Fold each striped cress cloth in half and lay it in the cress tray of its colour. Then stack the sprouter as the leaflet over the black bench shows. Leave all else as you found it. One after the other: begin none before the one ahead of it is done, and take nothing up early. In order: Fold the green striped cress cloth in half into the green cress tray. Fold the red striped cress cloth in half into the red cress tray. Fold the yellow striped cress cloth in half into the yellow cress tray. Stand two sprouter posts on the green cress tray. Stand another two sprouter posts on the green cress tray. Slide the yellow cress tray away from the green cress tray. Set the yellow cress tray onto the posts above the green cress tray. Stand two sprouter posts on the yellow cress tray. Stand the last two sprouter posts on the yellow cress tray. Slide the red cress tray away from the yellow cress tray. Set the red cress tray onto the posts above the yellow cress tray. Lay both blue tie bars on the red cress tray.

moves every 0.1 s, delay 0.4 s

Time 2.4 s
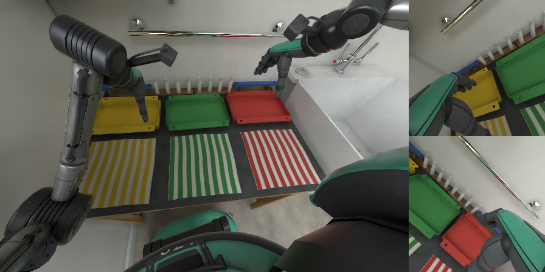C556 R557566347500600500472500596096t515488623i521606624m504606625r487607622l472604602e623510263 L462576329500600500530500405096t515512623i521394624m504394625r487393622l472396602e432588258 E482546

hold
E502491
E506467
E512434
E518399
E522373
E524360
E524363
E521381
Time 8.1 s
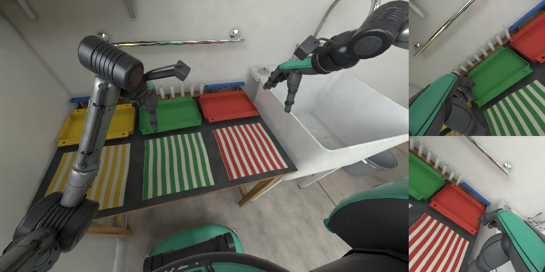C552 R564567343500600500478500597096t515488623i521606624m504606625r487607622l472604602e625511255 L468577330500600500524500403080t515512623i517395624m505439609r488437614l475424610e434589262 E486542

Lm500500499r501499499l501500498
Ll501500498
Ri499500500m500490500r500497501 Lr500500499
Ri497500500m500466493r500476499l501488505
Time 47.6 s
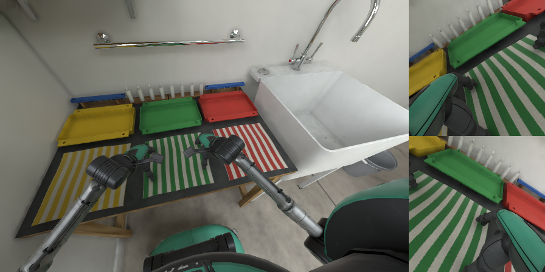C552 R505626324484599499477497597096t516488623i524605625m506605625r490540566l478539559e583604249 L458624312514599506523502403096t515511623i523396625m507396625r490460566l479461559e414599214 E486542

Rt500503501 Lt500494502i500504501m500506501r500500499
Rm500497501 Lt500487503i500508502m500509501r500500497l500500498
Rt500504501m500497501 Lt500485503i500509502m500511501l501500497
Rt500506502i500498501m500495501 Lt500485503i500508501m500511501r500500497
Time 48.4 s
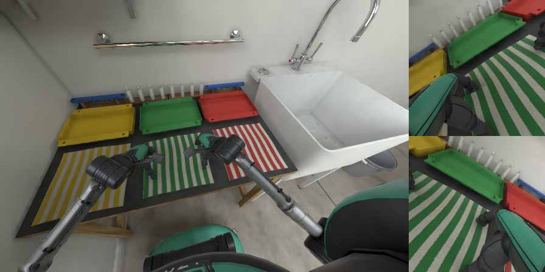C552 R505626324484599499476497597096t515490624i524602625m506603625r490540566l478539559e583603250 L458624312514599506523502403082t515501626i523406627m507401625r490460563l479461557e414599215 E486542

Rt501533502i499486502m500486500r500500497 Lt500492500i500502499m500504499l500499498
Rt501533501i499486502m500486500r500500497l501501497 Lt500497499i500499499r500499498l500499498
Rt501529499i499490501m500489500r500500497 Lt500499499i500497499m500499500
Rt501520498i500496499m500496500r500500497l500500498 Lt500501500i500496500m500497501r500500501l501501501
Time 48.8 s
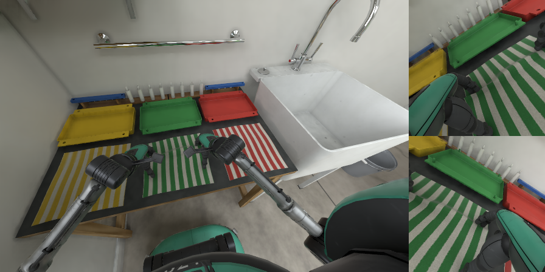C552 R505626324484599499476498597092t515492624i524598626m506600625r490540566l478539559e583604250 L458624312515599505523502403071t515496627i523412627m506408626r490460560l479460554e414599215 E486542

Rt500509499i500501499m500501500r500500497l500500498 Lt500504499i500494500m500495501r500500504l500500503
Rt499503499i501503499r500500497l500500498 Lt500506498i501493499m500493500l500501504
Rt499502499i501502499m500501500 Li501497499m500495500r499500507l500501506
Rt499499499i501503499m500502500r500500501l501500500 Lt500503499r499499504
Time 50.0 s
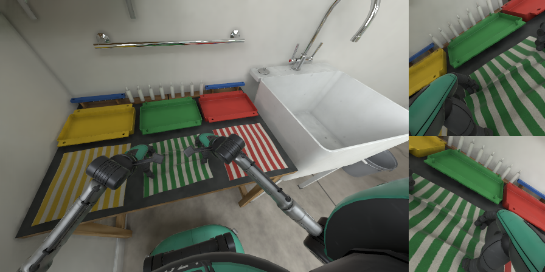C552 R505626324484599499477498597071t516507625i524593625m507593625r491539563l479539559e583604250 L458624312514599506523502403080t515501624i524406625m507408624r490460566l478461560e414599214 E486542

Rt500517501i500493501m500493500r499501499l500500498
Rt501529499i499489501m499487499r500500497
Rt501531498i499488500m499487499r500500497l501500497
Rm500491499r500500497 Lt500497500i500502500m500501500
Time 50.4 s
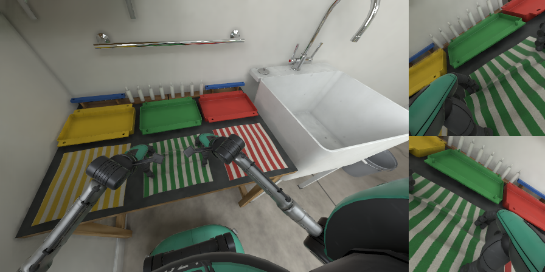C552 R505626324484599499477497597081t515498625i524593625m507594625r491539565l479539559e583604250 L458624312514599506523503403078t515500624i524407625m506407625r490460566l478461560e414599214 E486542

Ri500492498m500492499r500500497l501501497 Lt500494501i500503501l501500499
Ri500492499m500492500r500500497 Lt500488501i500506501m500505500r500500498l501500498
Rt499501500r500500497l500500498 Lt500485500i499507500m500507500r500500497l501500497
Rt499498500i501497500r500501497l500500498 Lm500506500r500500497
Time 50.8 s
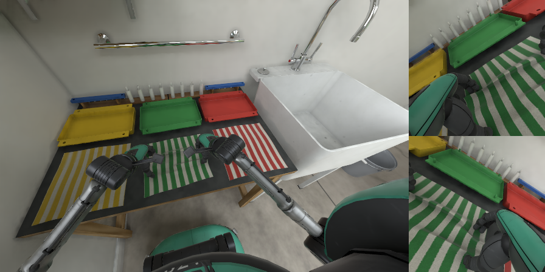C552 R505626324484599498476498597048t516519624i523581626m506582624r490540563l479539557e583604250 L458624312514599506523503403077t515499624i524408625m506406626r490460566l478461560e414600215 E486542

Rt499497501m500495500r500501499l500501498 Lt500491500m500505500r500500497l501500497
R500502499t499497501r500502500l500501500 Lt500494500i500503500m500506500r500500497
Rt500496501i500502501m500497501 Lt500497500r500500498l500500499
Rt500489501i500507501m500504501r500500503l501499502 Lt500501500i501499500m500503500r500500501l500500501
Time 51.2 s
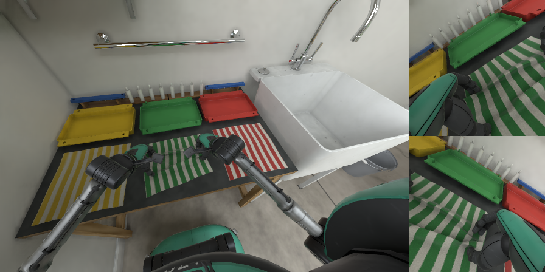C552 R505626324484599499476497597031t516528623i523573625m506577624r490540559l479540554e583603249 L458624312514599506523502403063t515491625i523415626m506410625r490460564l479461558e414599214 E486542

Rt499482501i500513501m500510501r500499504l501498503 Lt500505500i501495500m499500500r500499504l500500503
Rt499481501i500513500m500512500l500499505 Lt499507500i500494500m500499500r500500504l500500503
Rt499482500m500512500 Lt499508500i500496500r500499503l500500503
Rt499482499m500509499r500500502l500500503 Lt499509500r500500502
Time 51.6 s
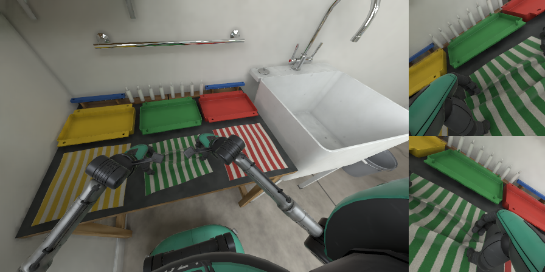C552 R505626324484599500476497597034t516526624i524574625m506576625r490542559l479541553e583603249 L458624312514599506523502403057t516488625i523418626m507412625r490460561l479461555e414599215 E486542

Rt499483499m500502500 Lt499509499
Rt499485499m500499500r500500502 Lt499509499m499498500
Rt499496500m500499501r500500502 Lt500501500i500501500m500501500
Rt500511500i500496500m500496500r499500500l500500499 Lt501490500i500503500m500504500r500500499l500500499
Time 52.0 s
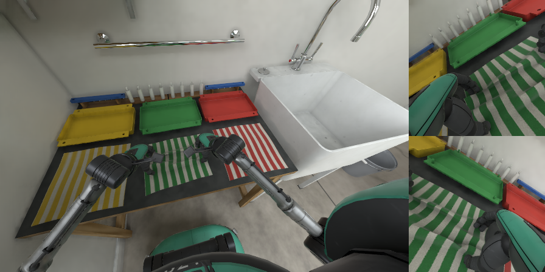C552 R505626324484599499477497597060t516513625i524587626m506588625r490540563l479539558e583603249 L458624312515599506523502403062t515489625i524412626m507413625r490460565l479461559e414599214 E486542

Rt501525498i499490500m500490499r500500498l500500497 L500501500t501481500i500507500m500508500r500500497l500500497
Rt502536495i499485499m500484498r500500497l501500497 Lt501475498i499510500m499512499l501500497
Rt501529495i499488499r500500497 Lt501482498r500500497
Rt500513498i500491499m500490499r500500497l501501497 Li500506499m500508499r500500497l501499497
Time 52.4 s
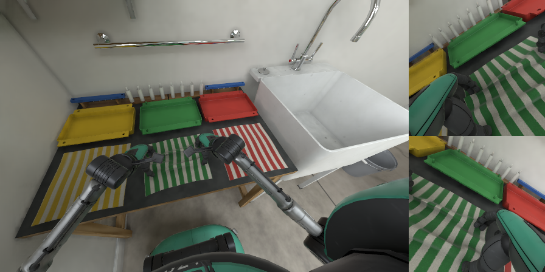C552 R505626324484599499477497597069t515504624i524588626m506590625r490540565l479539559e583604250 L458624312514599506523502403069t515496624i524412626m507412625r490460566l479461560e414600215 E486542

Rt499499501r500500497 Lt500498500i500505499m500506500r500500497
Rt499495502m500494500r500500497l500500498 Lt499502501i501503500r500500497l500500498
Rt499494502i501500500m500497501r500500499 Lt499504501i500500501m500502501r500500499
Rt499487502i501507501m500503501r500500502l500500502 Lt499509501i500495501m500498501r500500502l500500502
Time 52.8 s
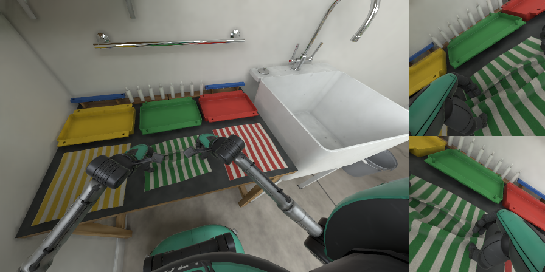C552 R505627324484599499476497597023t517537620i523572625m507578624r490540562l479539556e583603249 L458624312515599505523502403036t516474623i523422625m506422624r490460563l479461557e414599214 E486542

Rt499480502i501513501m500508501r500500506l500500503 Lt499514501i500492500m500493501r500500504l500500503
Rt500479502i500513501m500510501 Lt500514501i500492500m500491501r500501503
Rt500480501i500508500m500510501l500500502 Lt500513501m500491501r500500502l500500502
Rt500481501m499508501r500500502l500500502 Lt500512500i500497500m500493501r500500502l500500502
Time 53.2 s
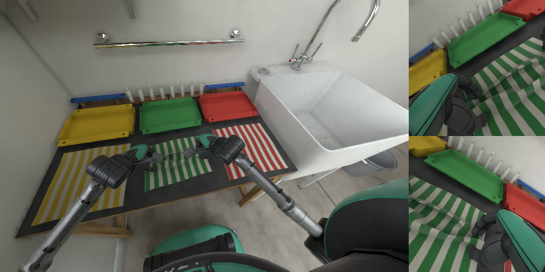C552 R505626324484599499476497597025t515532623i523570625m507574624r490540559l479539554e583603249 L458624312514599506523502403036t515475624i523425626m506424625r490460560l479461554e414599215 E486542

Rt499482500m499503500 Lt500511499m500494500
Rt499484499l500500502 Lt500509499l500500502
Rt499485499m500499500 Lm500495501r499499501
Rm500498500 Lt500501500m500498501
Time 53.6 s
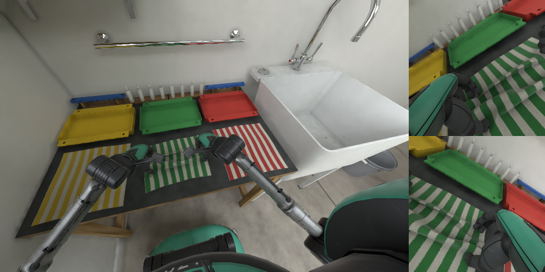C552 R505626324484599499477497597052t516517624i524584626m507584625r490540565l479539557e583603249 L458624312514599506523502403054t515486625i523417626m506418625r491460564l479461557e414599215 E486542

Rt499502500i500498500 Lt500492501i500502500m500502501l500500499
Rt500515500i499494500m500494499r500501498l501500498 Lt500487500i500505500m500504500r500500497l500500497
Rt501526498i499489499m500489498r500500497 Lt500485500i500506500m500505500l501500497
Rt501529497i499489499m500487498l501500497 Lt500490499m500505499r500500497
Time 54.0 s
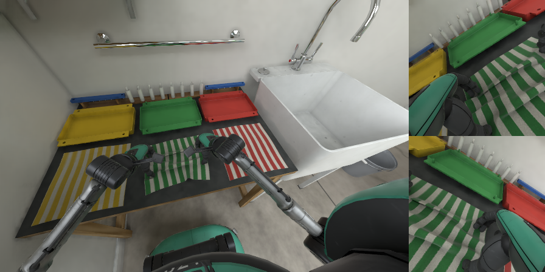C552 R505626324484599499477497597064t516506624i524584625m506586625r491540566l478539559e583603250 L458624312514599506523502403065t515496624i523416626m506416625r490460566l478461560e414600214 E486542

Rt501521497r499500497 Li500503500m500506500r500500497l501499498
Ri500494499m500494500r499500497l500500498 Lt500497500i500503500m500505500l500500498
Rt499499501i500496500r500500497l500500498 Lt500499500r500499497l500500498
Rt499495501i501498500m500497501r500500497l500500498 Lm500504500r500499499l500500499
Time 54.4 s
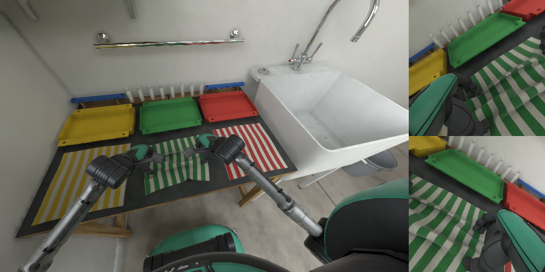C552 R505626324484599498476498597044t516518624i523575625m506578624r491540564l479539558e583604250 L458624312514599506523502403050t516484624i523421626m506419625r490460563l479460557e414600215 E486542

Rt499495502i501500501l500501498 Lr500499500l500500501
Rt499496501r500501499 Lr500500502
Rt500497501m500498501r500502500l500501500 Lr500500502l501500502
Rr500501501 Lt499501500m500503500r500500502
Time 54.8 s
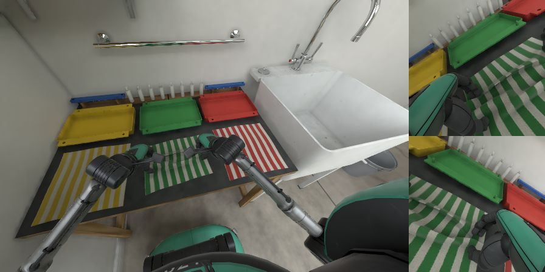C552 R505627324484599499476497597025t516531622i523568624m506573624r490540561l479539555e583603249 L458624312514599506523502403044t516482624i523424626m507422625r490459560l479460555e414599214 E486542

Rt499490501i500507501m500505501r500500502l500500502 Lt499505501i500495500m500497501r500500502l500500502
R500503499t499494501i500504501m500501501r500498503 L500502499t499503500i500497499m500499500r500500502
Rt500489501i500509500m500507501r500498504l501498504 Lt500509500i500492500m500492500r500500502l500501503
Rt500482501i500512500m500513501 Lt500516500i500488500m499486500r500500502l500500501
Rt500473500i500517499m500522500r500500502l501499503 Lt500524499i500484500m499478500l501500501
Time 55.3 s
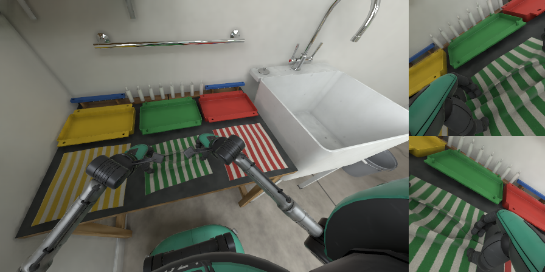C552 R505626324484599499477497597029t516526624i524569625m506573625r490541560l478541554e583603249 L458624313514599506523503403044t515482624i523424626m507422625r490459562l479460557e414599214 E486542

Rt499465498i500518500m500528499r500500502l500500502 Lt500530497i500483500m499473499r500501501
Rt500464496i500517500m500529497r500501501 Lt500530493m499473497
Rt500463490i500515498m500515499r500501501 Lt500513497i500494500m500475497
Rt500474490m500503501 Lt500499501i500496499m500485497
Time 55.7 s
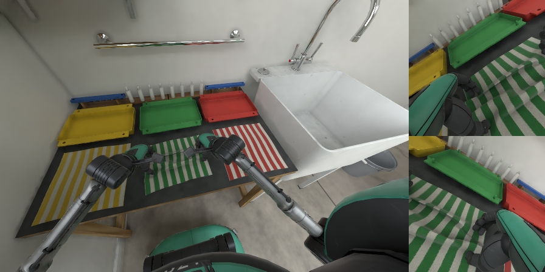C552 R505626324484599499477497597047t516519624i524582626m506581625r490539564l479539558e583603250 L458624312514599506523502403062t516490625i523412626m506413625r490459565l478461559e414599215 E486542

Rt499487493i500503499m500498502 Lt499493503m500495499
Rt501508504m500497502 Lt500493503m500510503
Rt499515507 Lt500495502m500513504
Rt499514507m500496501 Lt500495502m501511503
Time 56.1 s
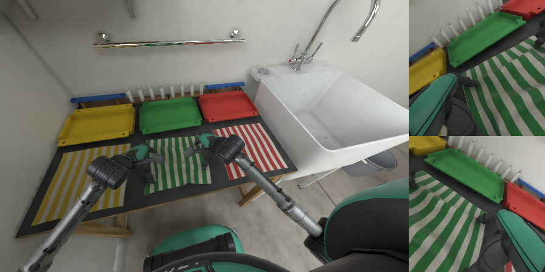C552 R505627324484599499477498597096t516479619i524603625m506609624r490540566l479539559e583603249 L458625312514599505523502403096t516520620i524398625m506382623r490460566l479461559e414599214 E486542

Lt499496501m501507501
Lt499497501
Rt500504501m499496501 Lm500505500
Rm499495501
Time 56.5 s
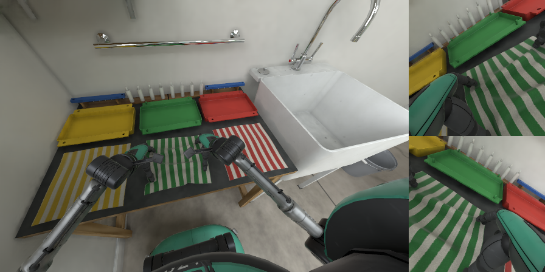C552 R505627324484599500477496597096t516483621i524605624m507608625r490540566l479539560e583603249 L458624312515599506523502403096t516513623i524394624m506389625r490460566l479461559e414599214 E486542

Rt500505502 Lm499504501
Lt499500500
Rm500495501
Rm500495501
Rt500505502
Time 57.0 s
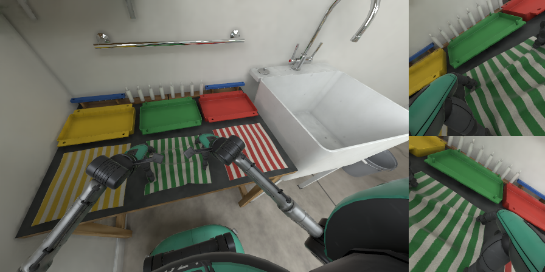C552 R505627324484599499477497597096t515486622i524606624m506608625r490540566l479539560e583603249 L458624312514599506523502403096t515511623i524394624m507394625r490460566l479461559e414599214 E486542

L500501500
R500498500m499495501 L500497500t500501500
R500493500 L500493500
R500489500t499504501 L500489500m500501500
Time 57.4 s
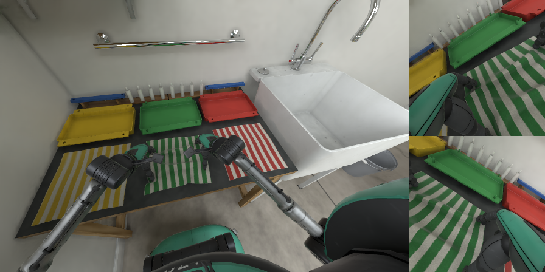C552 R505627324484599499476497597096t515487623i524606624m506607625r490540566l479539560e583603249 L458624312514599506523502403096t515511623i524394624m506394625r490460566l479461559e414599214 E486542

R500488499t499504501i500498501m501499499 L500488500t500497501i500505501m500502500
R500492499t500508500i500492501m501495499 L500491500t500491501i500510501m500507499
R500496499500500498500t500511500i500489501m501490499 L500496501500500501500t500487501i500514501m500511500
R499499498i500488500m500488500 L500499501499500502500t500488500i500512500m500512500
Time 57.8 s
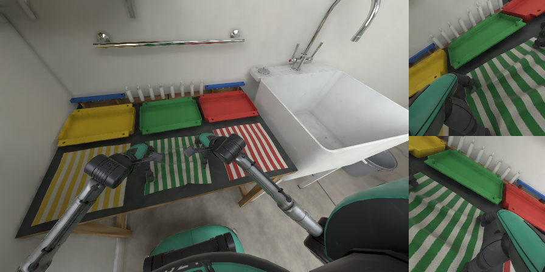C552 R505625324484599499476497597096t515491624i524606624m506602626r490540566l479539560e583603249 L458623312514599505523502403096t515512623i524394624m506396626r490460566l479461559e414599215 E486542

R499499498500500497500i500489500m500488500 L500500500499500503500t500489500i500511500m500512500
R499499498500500497500i500491500m500495500 L500499500499500503500t500497500i500501500m500502500
R499499498500500497500t500502498i500496500m500495500 L500499500499500503500t501485500i500507500m500507499r500499498l500500499
R499500497500500497500t500499500m500498500 L500499500499500502500t500496500i500502500m500503500r500500501l500500501
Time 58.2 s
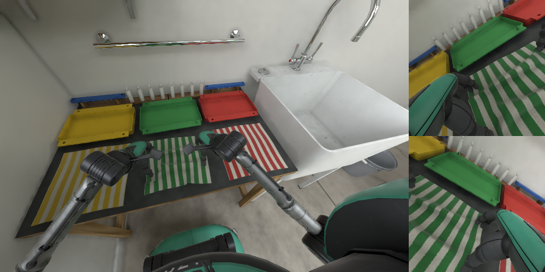C552 R505622323486599499476498597080t515500625i524595626m507595625r490540566l479539560e582604251 L458620312514599506523502403080t515501625i524407626m506405625r490460566l479461559e414599216 E486542

Rt501511500i500494500m500492499r500500499l500500499 L500499500499500502500t500489500i500506500m500506500r500500499l500500499
R500500499500500499500t500504500i500499500m500499500r500500501l501500500 L500500500t500504500i500499500m500500501r500500501l500500501
Rt500510500i500496500m500496500r500500499l500500499 L500501500t500504500
R500501499t500498500i500502500m500503501r500500501l500500501 L500502500
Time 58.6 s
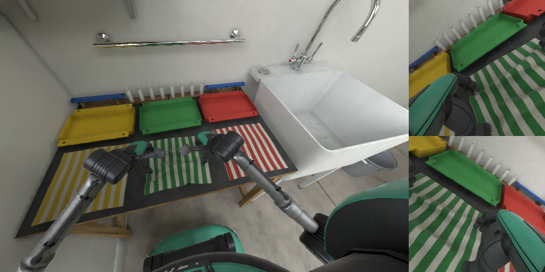C552 R505622322489599499476499597065t515505624i524586626m506586625r490540566l479539560e581604252 L458620312509599504523502403059t515489625i524416626m506414625r490460565l479460559e414600218 E486542

R500502500t500498500
R500502500m500503500 L500502500
R500502500 L500502500
R500502500 L500502500
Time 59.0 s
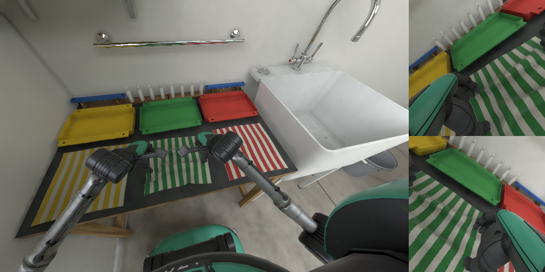C552 R505622322491600499477499597054t515513625i524582626m506581625r490540565l479539559e581604252 L458620312508600503523501403059t515490625i524416626m506416626r490460566l479461560e414600219 E486542

R500502500 L500502500
R500502500 L500502500
R500503499 L500503500
R500504499 L500504500
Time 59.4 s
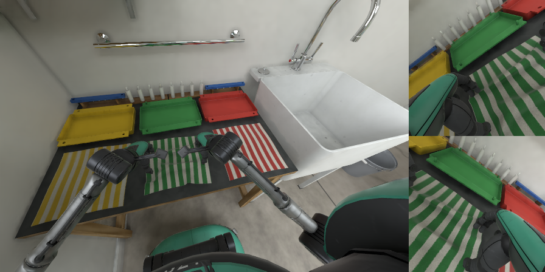C552 R505623322491600499477499597059t515510625i524584626m506584625r490540566l479539560e581604252 L458621312508600503523501403060t515491625i524416626m506416626r490460566l479461560e415600219 E486542

R500505500 L500506499
R500506500 L500506499
R500506500 L500506499
R500505500 L500505500
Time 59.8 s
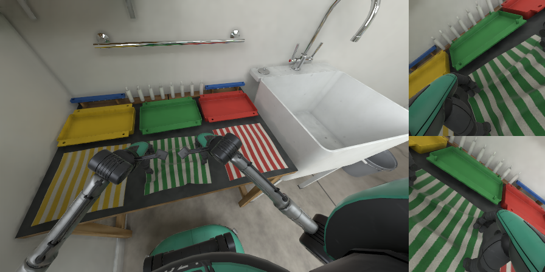C552 R505624322491600499476499597059t515510625i524584626m506584625r490540566l479539560e581604251 L458622312508600503523501403060t515491625i524416626m506416626r490460566l479461560e415600218 E486542

R500504500 L500504500
Lm501500500
hold
hold
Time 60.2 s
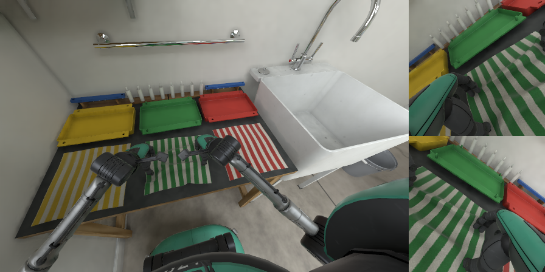C552 R505626322491600499476499597060t515509625i524584626m506584625r490540566l479539560e581604251 L458624312508600503523501403060t515491625i524416626m506416626r490460566l479461560e415600217 E486542

Rt500501500
R500504500t501510500i500496500m500496500r500500499l500500499 Lt500489499i500505499m500505499r500500499l500500499
Rt501519498i499491499m500491499r500500497l501500497 Lt501478497i499510499m500511498r500500497l500500497
Rt502527496i499488499m500487498 Lt502469494i499515498m499516497l501500497
Rt502524496r500500497l501500497 Lt501475495r500500497
Rt501515497i500494499m500493499r500500497l501500497 Lt500491499i500507500m500507500r500500497l501499498
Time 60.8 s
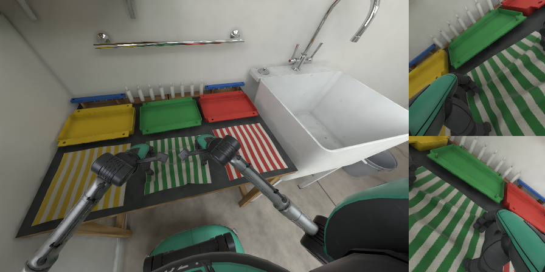C552 R505626322491600499476499597060t515509624i524584626m506584625r490540566l479539560e581604251 L457624313508600504523502403060t516491625i524416626m507416625r490460566l479461560e415600217 E486542

Rt499502501i500496500m500495501 Lt499503502l500500498
Rt499496502i500499500m500498501r500500497l500500498 Lt499507503m500502502r500500497l500500498
Rt499495501 Lt499506502i501499500m500501501
Rt499491501i501504500m500503501r499500501l500500501 Lt499509502i501495501m500497501r500500501l500500501
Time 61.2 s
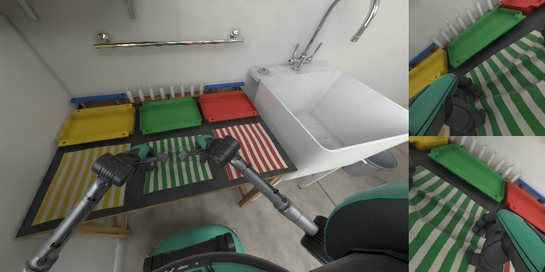C552 R505627322491600499476499597029t516529622i523573625m507574623r491540563l479539557e581604251 L458625312508600503523501403020t517464620i523430624m506429623r490460563l479460557e415600217 E486542

Rt499486502i501508501m500506502 Lt499514502i501490501m500492501r500500504
Rt499485502i501508501m500508502r499501505l499501504 Lt500516501i500490500m500490501
Rt499485502m500509502r500501504l500500503 Lt500517501i500493500m500490501r500501503l500500502
Rt499485501m500509501l500500503 Lt500516501i500497500m500492501r500500502
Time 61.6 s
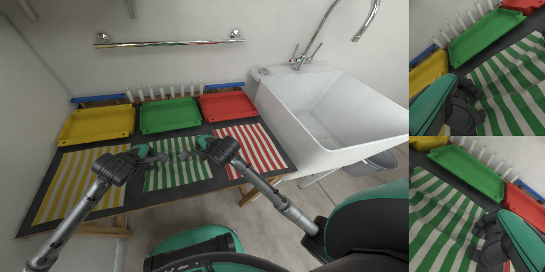C552 R505627322491600500476498597025t516531623i523570624m507571624r491540560l479539554e582604251 L457624313508600504523502403022t516469623i523432624m506431624r490460560l479460554e415600217 E486542

Rt499485501i500501500m500508501r500500502 Lt500514500r500500502l500500502
Rt499485500m499507501 Lt500512500m500495501l500500502
Rt499486500
Rt499487500
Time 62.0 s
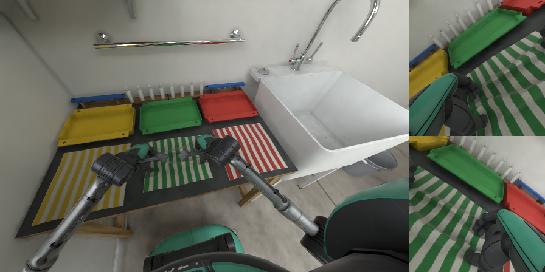C552 R505626322491600500477498597039t515523624i524578625m507575625r490540564l478539558e581604251 L458624313508600504523502403041t515479624i524422625m506423624r491460564l479460556e415600217 E486542

Rt500497501i500498500m500501501 Lt499500501i500502500m500499501l501501501
Rt500506500m500499500 Lt500494500m500501500
Rt501519498i499492499m500493499r500500498l501500498 Lt501481498i499508499m500507499r500499498l500500499
Rt502530494i498487498m500487497r500500497 Lt502469494i499513498m500513497r500500497l500500497
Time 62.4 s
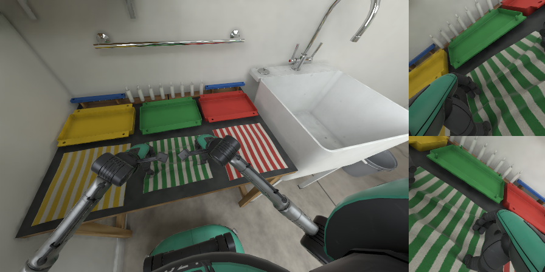C552 R505626322491600499476498597051t515514624i524579625m506580625r490540566l478539559e581604251 L458624313508600504523502403055t515490624i524421625m506420625r491460566l478460559e415600217 E486542

Rt503535491i498485497m500484496r500500497l501500497 Lt502465492i499515497m500516496l501500497
Rt502526492i499488497m500486497r500500497 Li499513498m500514497r500500497l501499497
Rt500506499i500494499m500491499r500500497l501500498 Lt500493499m500508499r500500497
Rt499496503i501498501m500497501l500500498 Lt499504503i500503501m500503501l500500498
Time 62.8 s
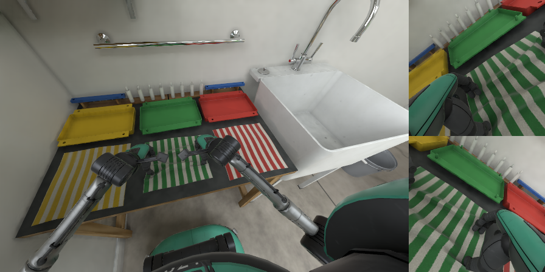C552 R505626322491600499476499597049t515514624i524576625m506580625r490540566l479539559e581604251 L458624313508600504523502403049t515487624i523424625m506421625r491460565l479461559e415600217 E486542

Rt499491504i501501501m500501502r500500499l500500499 Lt499509504i501498501m500498502r499500500l501500500
Rt498485505i501506502m500506503r500500502l500500502 Lt499515505i501492502m500493503r500500502l500500502
Rt498481504i501510502m500508503r500500504l500500503 Lt499519504i501488502m500490503r500500502l500500502
Rt499485503m500509503r500500504l500500503 Lt499517503i501490502m500490503r500500502
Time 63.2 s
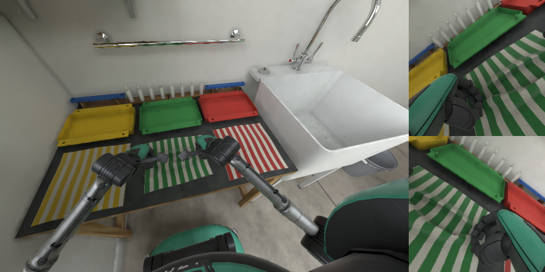C552 R505627322491600499476499597001t517546617i522561623m506563621r490540562l479539556e582604250 L458625312508600503523501403000t517454617i522440623m506439621r491460561l479460555e415600217 E486542

Rt499486502i500507501m500510503r500501503 Lt499516503m500491502r500500502l500500502
Rt499487502i500503500m500509502r500500502l500500502 Lt499510501i500498500m500492502
Rt499487502i500501500m501509502r500500501 Lt499509501r500500502l500500502
Rt499494502i500497500m501503502 Lt499503501i500503500m500499501r500500502l500501502
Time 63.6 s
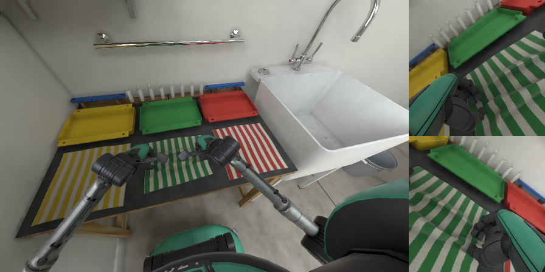C552 R505627322491600499476498597017t516533622i524566625m506564623r490540563l479539557e582604251 L458625313508600504523502403017t516466622i523433625m506434624r491460562l479460556e415600217 E486542

Rt500503500m500499501 Lt500495500i500503500m500501500l500501501
Rt500510498i499495499m500495499r500500498l501500498 Lt501485497i499507499m500505499r499499498l500500498
Rt501516496i499493498m499492498r500500497 Lt502477493i499510497m500510497r500500497l501500497
Rt500510498i500496499m500493499r500500497l501500497 Lt501481495i499507498m500508498r500500497
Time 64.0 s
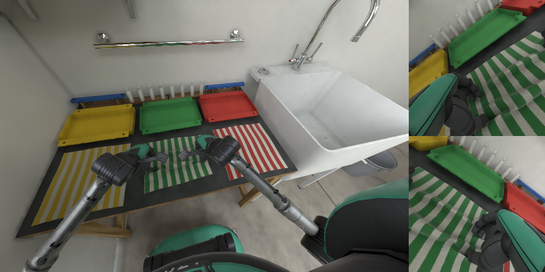C552 R505626322491600499477498597031t516525624i524572625m506571624r490540566l478539559e581604251 L458624313508600504523502403034t515477624i524428625m506429625r491460564l479460558e415600217 E486542

Rt500501500i500499500m500495500r500500497 Lt500496500i500502500m500504500r500500497l501499497
Rt499495502i500502501r500500497l501500498 Lt499505503m500500501r500500497
Rt500499500i500499500m500495499r500500497l500500498 Lt499507503r500500497l500500498
Ri500499500r500500497l500500498 Lt500505502r500500497l500500498
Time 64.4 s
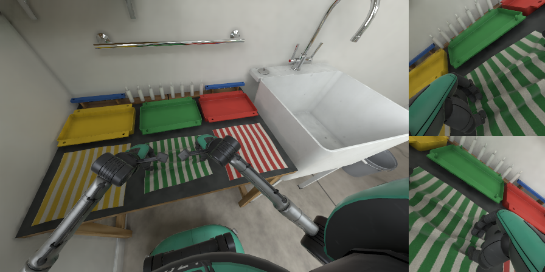C552 R505626322491600500477498597019t516534622i523566624m506570624r490540564l479539558e581604251 L458624313508600503523501403015t516464622i523436624m506433624r490460564l479461558e415600217 E486542

Rt501507498i500496499m499492498r500501498l500501498 Lt500501500i500501500m500502500r500499498
R500502499t501514495i499493498m499489497
Rt502521491i499489496m499486495r500501498l500501498 L500500499t501494498i500503499m500504499r499498500l500499499
Rt502518492i499490497m500488496 Lt502485495i499508498m500509498
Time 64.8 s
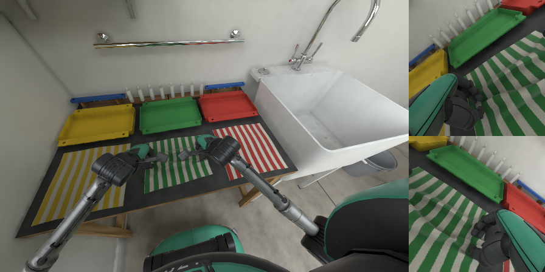C552 R505626323491600500476498597018t516535623i523566625m507569625r490540561l479539555e582604251 L457625313508600504523502403010t516462622i523438624m506435624r490460560l479460555e415600217 E486542

Ri499491497m500491497r499501498 Lt502478490i499511496m499512495r499499499
Rt502513495i499491498m500493498l500501499 Lt502484493i499509497m499509497r500499498l500499499
R500500500t502516493i498489497m499491497r499501499 Lt501485493i499510497m499508497
Rt502517492i498488496m499490496r500501499 Lt501487494m500507498
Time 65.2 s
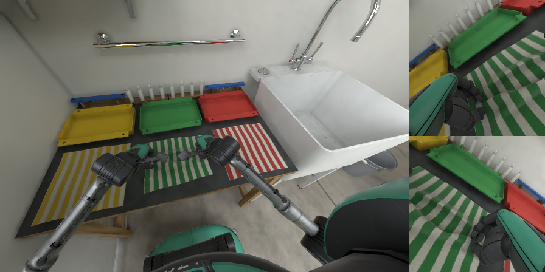C552 R505627322491600499476499597000t516545619i523560623m506560622r491541559l479540553e582604250 L458624312508600504523502403009t516462622i523439624m506436624r490459558l479460553e415600217 E486542

Rt502518492i498487496m499489496r500502499 Lt501488494i498510497m500508497r500499499l500500499
Rt503518491 L500501500t501487494i498511496m500508497
Ri498487495m499489495 Lm500509497
Rt503519490i498486495m500488495 Lt502486493i498512495m500509496
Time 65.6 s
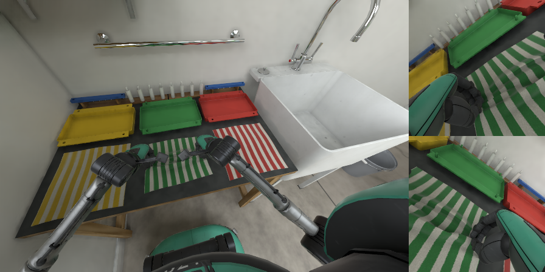C552 R505627322491600499476499597000t516547620i523560624m506558623r490542557l478541551e581604251 L458624312508600504523502403000t517449618i523444623m505444622r490457557l478458552e415600217 E486542

R500501500 Lt502486493i498513495m500509496
Rt503520490 Lt502485492
Ri497487495m499488494 Li497513495
Rt502521489 Lm499509496
Ri497486495 Li497513495
